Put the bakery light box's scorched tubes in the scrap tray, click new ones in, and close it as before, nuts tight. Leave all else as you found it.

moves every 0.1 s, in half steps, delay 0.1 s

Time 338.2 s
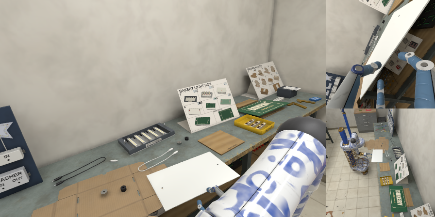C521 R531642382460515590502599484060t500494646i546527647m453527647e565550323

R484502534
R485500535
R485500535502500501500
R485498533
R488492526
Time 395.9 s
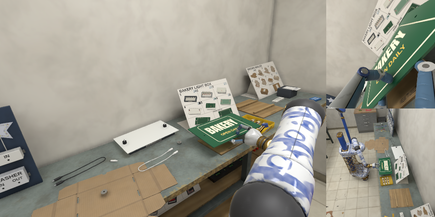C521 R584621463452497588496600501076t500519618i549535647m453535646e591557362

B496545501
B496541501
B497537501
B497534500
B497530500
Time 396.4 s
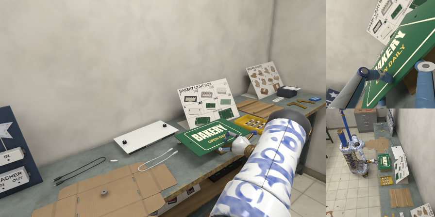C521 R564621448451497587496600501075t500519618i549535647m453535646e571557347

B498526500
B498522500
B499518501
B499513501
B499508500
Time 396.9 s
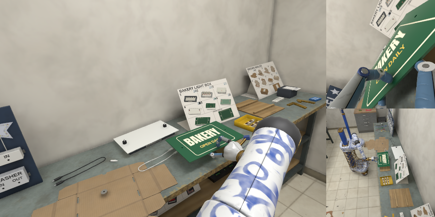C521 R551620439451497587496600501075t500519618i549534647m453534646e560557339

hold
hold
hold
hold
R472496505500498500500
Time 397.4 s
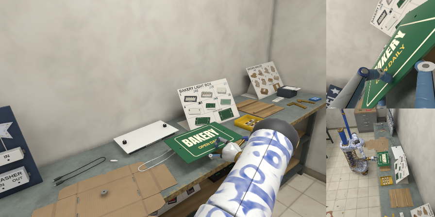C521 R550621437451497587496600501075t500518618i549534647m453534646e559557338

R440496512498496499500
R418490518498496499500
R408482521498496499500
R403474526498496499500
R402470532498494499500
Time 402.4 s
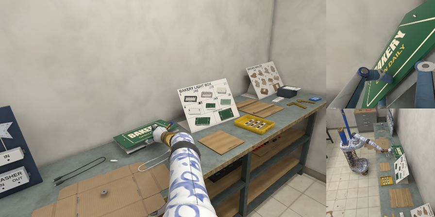C521 R470624485443514581506599487075t500519618i548534647m453535646e509581360

Rt500499500i500500501m500499500
Ri501500500m499500500
Rt500498499i501499500m499498500
R505502496503500504500t500498500i502500500m498499500
R508502491506500506500t500497501i504500500m497500500
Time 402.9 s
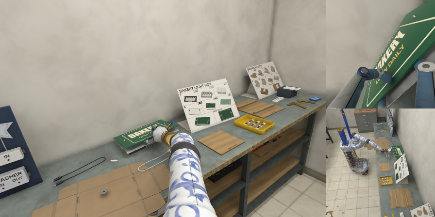C521 R470624485443513581505599488076t500517618i549536647m451537646e509581360

R509502489507500504500t500474519i510502500m491501501
R509500489507500504500t500459524i515504500m484504500
R510500487506500506500t500456520i517505500m479506499
R511500485506500506500t500454510i511503499m480505497
R515500478t500458505m487502498
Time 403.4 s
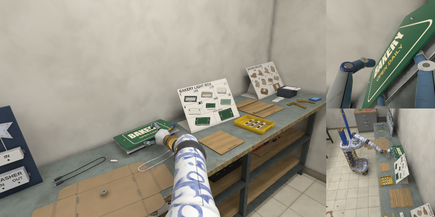C521 R472625482443506582501600493101t500478642i566540647m435541646e513580360

R517498473t500465501m495499499
R515498477t500474500i501500500m503498502
R513498482498498499500t500481500m506497503
R514498480495498497500t500488499m506498502
R518498476494500494500m505498501e518458496
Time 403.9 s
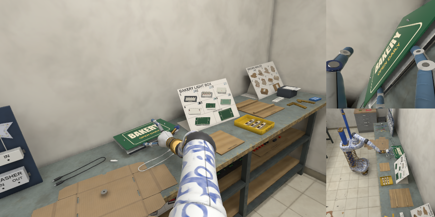C521 R476624476443505582500600494142t500421647i571541647m426542646e520573359

R520498472494500494500e516456495
R517498473495498497500m500501500
R512498484497498498500m499501500
R503500495
hold
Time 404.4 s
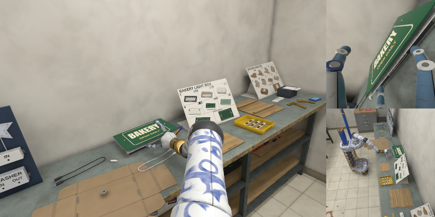C521 R481624470443511582504599490142t500418646i571541647m429541647e524564358

hold
R495492484505482464500t500504500i498499500m503498500
R492486466511464428500t500509500i493496500m507495500
R491482451517452418500t500512500i490494500m510494500
R489486441519444417500t500510500i491494499m509495499
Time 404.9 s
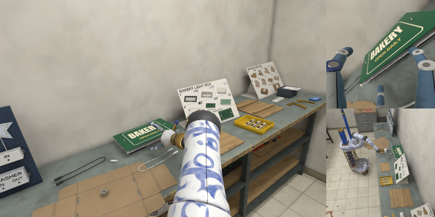C521 R479623466437523574531595496139t500423646i568539647m433539647e522556357

R487488429525438420500t500507500i491495499m509495499
R484488418526432425500t500505500i490494500m510495500
R485490413529426432500t500505500i489494500m511494500
R484494411531420437500t500506500i489494500m511494500
R484496411532418443500t500507500i490494500m510494500
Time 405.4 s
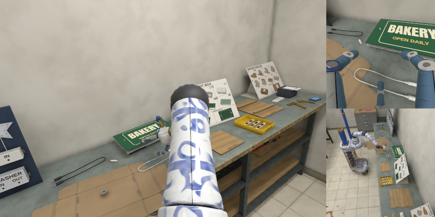C521 R476621443431560541571542557102t500437647i550529647m450529647e514536352

R482496410532414447500t500508500i489494500m510494500
R481498407533412450500t500508500i490494500m510494500
R482500405534410452500t500509500i490494500m510494500
R481502404532408456500t500509500i490494500m510494500e459452467
R481502404530408459500t500510500i490494500m510494500e456454464
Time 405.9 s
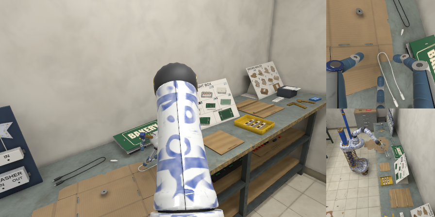C521 R471621417444582514511491599070t500450647i534520647m466520647e506521344

R478504405527406460500t500512500i491495500m509494500
R480506406525406459500t500512500i496498500m504497500
R480506413522404457500t500512500i497498500m504498500
R481506420520404456500t500504499i494497498m506497498
R483508433517406454500t500518493i475485487m525486487
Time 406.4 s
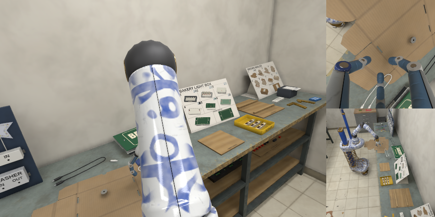C521 R467623392474596499426481565043t500468647i525514647m476514647e494509333

R486508448512414454500t500504500i500500501m500500501
R491504472506446469500t500510498i491495497m509495497
R496500491502480488500t500495503i512507505m488507505
R499500497t500496502i509505503m491505503
hold
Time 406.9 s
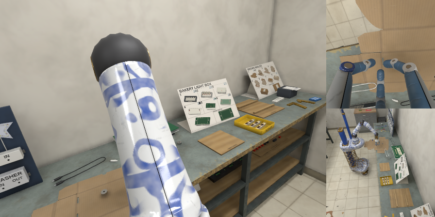C521 R466624383499600500402499519020t500478644i514508643m486508643e484505325

hold
hold
hold
R499500497
hold
R500500500
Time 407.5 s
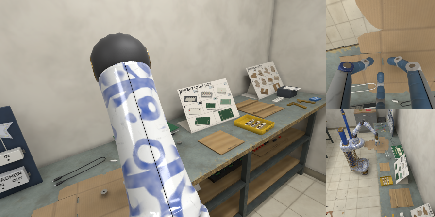C521 R466624382500600500402500519038t500473647i523513647m477513647e483505325

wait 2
B500497500
B501487500
B503474500
B504463500
B505455500
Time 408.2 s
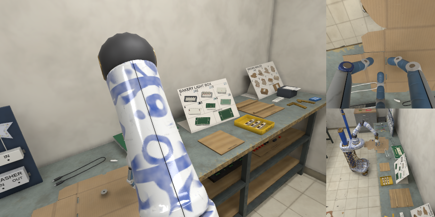C521 R470624386500600500402500519038t500473647i523513647m477513647e488505329

B505451500
B505451500
B504456500
B504464500
B503476500
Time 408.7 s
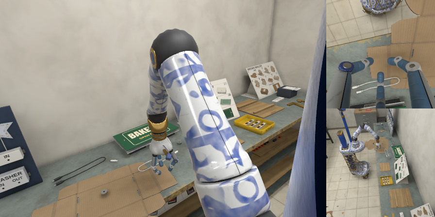C521 R490624402500600500402500519038t500473647i523513647m477513647e508505344

B501489500
B504494500
B510490500
B517483500
B523476499
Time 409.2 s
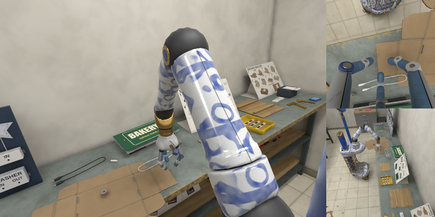C521 R495624408500600501402500519038t500473647i523513647m477513647e513505351

B529471499
B534466500
B538462500
B540459500
B541459500
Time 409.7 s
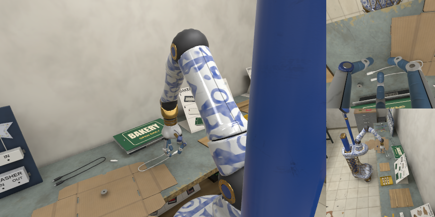C521 R501624432500600500402500519038t500473647i523513647m477513647e519505374

B541459500
B539460500
B536463500
B532467500
B527472500
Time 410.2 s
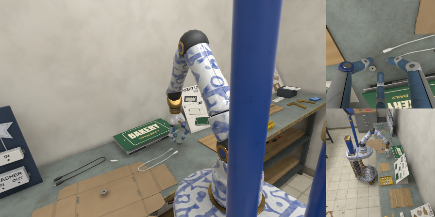C521 R508624459500600500402500519038t500473647i523513647m477513647e526505404

B521479500
B515486500
B507493500
hold
hold
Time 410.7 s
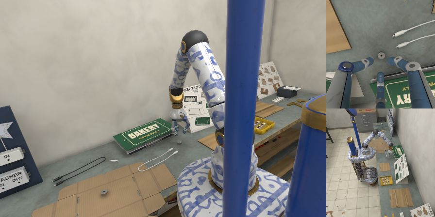C521 R512624476500600500402500519038t500473647i523513647m477513647e529505418

hold
hold
hold
R499514502
R496530503
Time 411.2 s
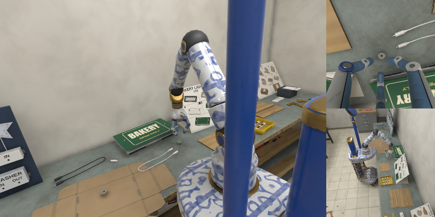C521 R512624476500600500402500519038t500473647i523513647m477513647e529505418

R496534503
R497530501500498500500
R499518502
hold
hold
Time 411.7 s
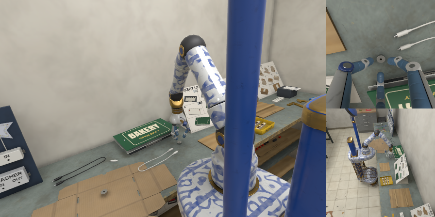C521 R511632476500600500402500518038t500473647i523513647m477513647e528509422

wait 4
R502498501
hold
hold
R500500500
hold
R500502500
R497518501
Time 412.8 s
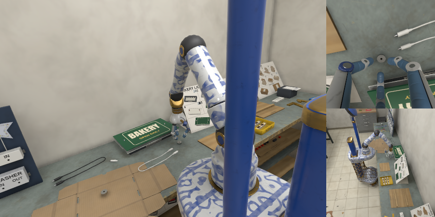C521 R511631476500600500402500518038t500473647i523513647m477513647e528509422

R494532503
R494538503
R497536501
R500528500
R501522498
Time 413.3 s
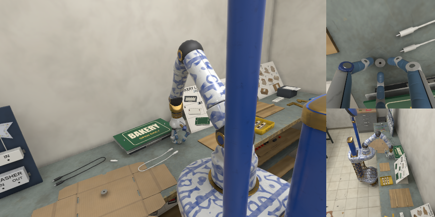C521 R510638477500600500402500518038t500473647i523513647m477513647e526514426

R500512500
hold
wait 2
Rt500505500i496498500m504498500
hold
Rt500505500i496498500m504498500
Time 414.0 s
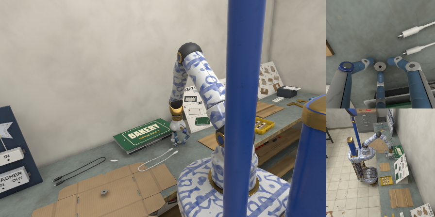C521 R510642477500600500402500518036t500474647i523513647m477513647e525515428

Rt500505500i496498500m504497500
Rt500505500i496498500m504497500
Rt500505500i496497500m504497500
Rt500499500i500499500m502499500
Rt500504498i495497498m505498498
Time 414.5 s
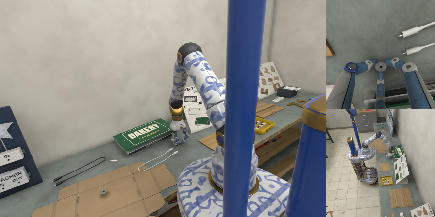C521 R510642477500600500402500518024t500481647i518511647m483510647e525515428

Rt500508496i491495495m509496495
Rt500510496i488493494m511494494
R502488501500490500500t500507498i491495496m507496497
R500464504500472500500m506496497
R496446516500448500500t500506497
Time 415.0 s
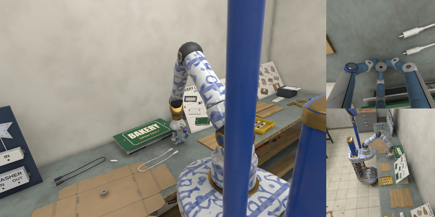C521 R510640477500600500401500512022t500481647i517510647m484509646e526515428

R488436530501422498500t500507497i491494496
R475438553501408498500t500508496i490493495m508495496
R461446574501404498500i489493494m510495495
R452460590499402497500t500509496m510494495
R448472597501402498500i489492494
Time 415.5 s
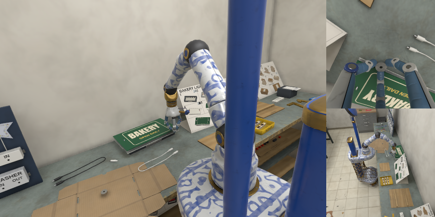C521 R503625491500600500422500438022t500482646i517510646m484509646e532514428

R451480596500402500500
R457484593500400500500
R464490581502402501500
R472494567502402501500
R483496546502424501500
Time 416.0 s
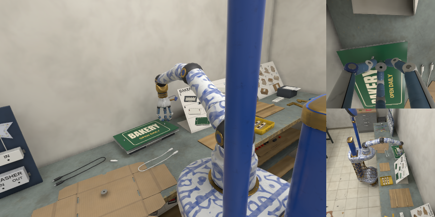C521 R492620515500600499504499400022t500481646i517510646m484509646e529537444

R493500521502464501500
hold
hold
hold
hold
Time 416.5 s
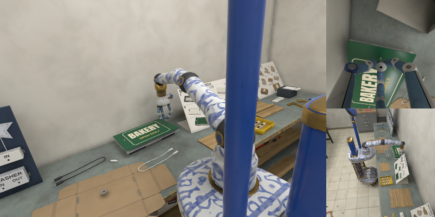C521 R490620519500600500529500404022t500481646i517510646m484509646e526547447

hold
R497516498
R496532500
R496532500
R498522499
R501512498
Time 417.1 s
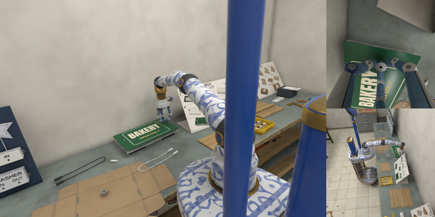C521 R489625519500600500529500404022t500481646i517510646m484509646e526549447

R500506500
R499504502
hold
hold
R501502503
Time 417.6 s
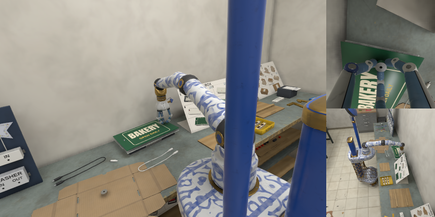C521 R489627519500600500529500404022t500482646i517510646m484509646e526550447

R502502501
R503502499
hold
R501502498
R499500497
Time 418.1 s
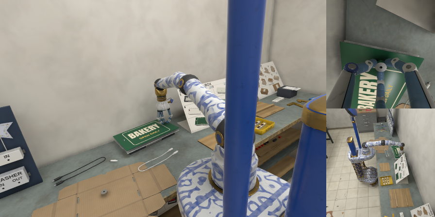C521 R490627519500600500529500404022t500482646i517510646m484509646e526549447

R498500499
R497500501
hold
hold
R499502502
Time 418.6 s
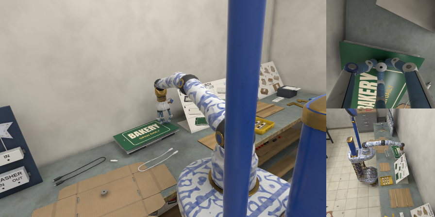C521 R489628519500600500529500404022t500482646i518510646m484509646e526549447

hold
hold
R500502500502506501500t500510495i486491493m511492494
R500502500502514501500t500515493i480488489m517489490
R499502502500530500500t500515492i479488488m517488489
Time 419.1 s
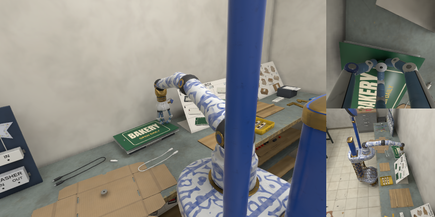C521 R489628519500600500527500404021t500482646i518510646m485509646e526549447

R499502502500550500500
R499502502500578500500
R500502500499604502500
R500502500499614502500
R500502500500616500500
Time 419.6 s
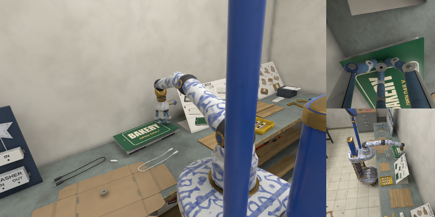C521 R490628519500600500479500402020t500483646i517509646m485510645e525549447

R500502500500614500500
R502502501501614503500
R500502500501616503500
R501502498499616502500i479490489m516487491
R501502498499614502500
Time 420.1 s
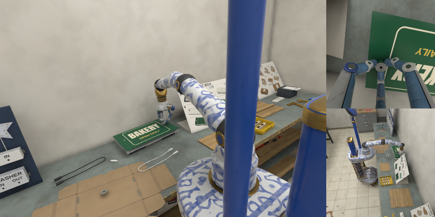C521 R490628519500600500401500485020t500482646i517509646m485509645e522548446

R501502498500614500500
R501502498500616500500
R501502498499614502500
R499502497499614502500
R499502497499616502500t501516493m517487489
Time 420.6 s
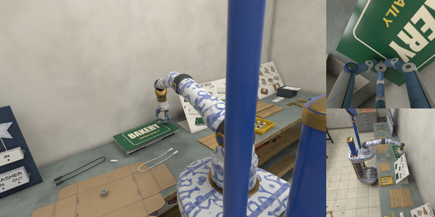C521 R490628519500600500433500574020t500482646i516509646m484509646e519548444

R499502497499616502500
R498502499499614502500
R498502499500614500500
R498502499500614500500
R498502499499614502500
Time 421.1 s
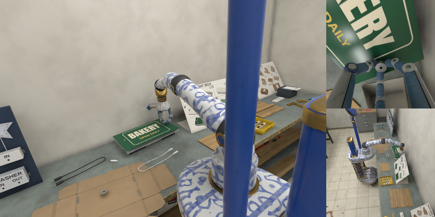C521 R490628519500600500535500594020t500483646i516510646m484508646e516548443

R498502499501616503500t501515493m519488489
R498502499502616501500
R497502498500614500500
R498504499499614502500
R498502499499608502500
